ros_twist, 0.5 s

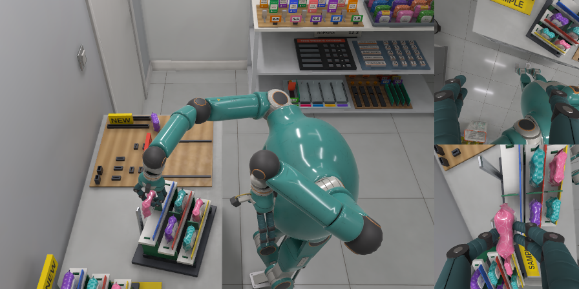R 564 10 303, 17 -9 -98, -86 47 -19, 21, tips 0 -19 145, 12 18 146, -12 18 146. L 279 324 522, 0 0 -100, 0 -100 0, 126, tips 0 75 145, 12 -74 147, -12 -74 147. Base. Camera 544 954 1543, -16 -67 -73, -97 25 -1

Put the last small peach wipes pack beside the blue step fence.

right_twist: {linear: {x: 0.005, y: 0.008, z: -0.111}, angular: {x: -0.01, y: 0.01, z: 0.03}}
right_gripper: {position: 0.018}
right_thumb: {thumb_x: 0.000, thumb_y: 0.000, thumb_z: 0.000}
right_index: {index_x: 0.000, index_y: 0.000, index_z: 0.000}
right_middle: {middle_x: 0.000, middle_y: 0.000, middle_z: 0.000}
left_twist: {linear: {x: 0.000, y: 0.000, z: 0.000}, angular: {x: 0.00, y: 0.00, z: 0.00}}
left_gripper: {position: 0.126}
left_thumb: {thumb_x: 0.000, thumb_y: 0.000, thumb_z: 0.000}
left_index: {index_x: 0.000, index_y: 0.000, index_z: 0.000}
left_middle: {middle_x: 0.000, middle_y: 0.000, middle_z: 0.000}
cmd_vel: {linear: {x: 0.000, y: 0.000}, angular: {z: 0.000}}
